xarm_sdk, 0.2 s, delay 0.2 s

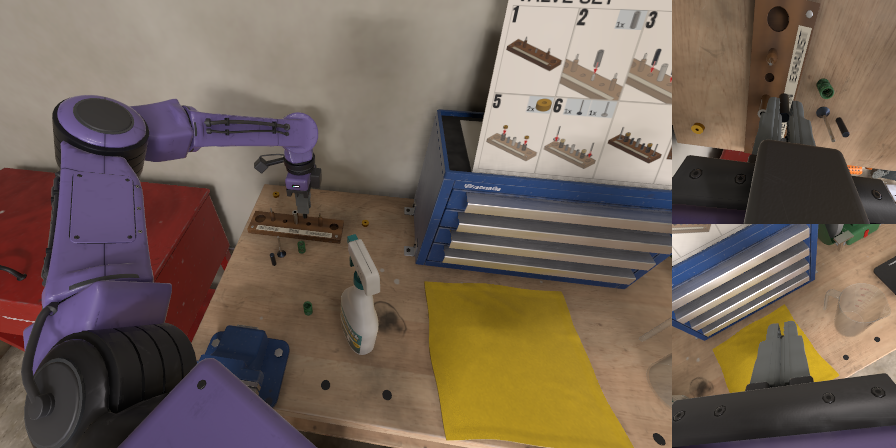R 461 -227 1272, 76 7 -64, 9 -100 -1, 4. L 530 434 987, -1 0 -100, -89 -45 1, 11. Base. Head 35 48. Camera 115 45 1546, 55 38 -74, 57 -82 0
right.set_servo_cartesian([461.4, -227.3, 1272.2, -179.5, -50.1, 4.6])
right.set_gripper_position(36)
left.set_servo_cartesian([530.4, 434.0, 987.3, 179.4, 0.1, -63.2])
left.set_gripper_position(97)
base.move(0.0, 0.0, 0.0)
head.move(34.9, 48.0)

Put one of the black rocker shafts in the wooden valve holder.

right.set_servo_cartesian([461.6, -227.2, 1272.2, -179.4, -50.1, 4.6])
left.set_servo_cartesian([548.5, 443.6, 957.8, 179.8, 0.1, -63.2])
left.set_gripper_position(73)
base.move(0.1, 0.0, 0.0)
head.move(34.8, 48.0)
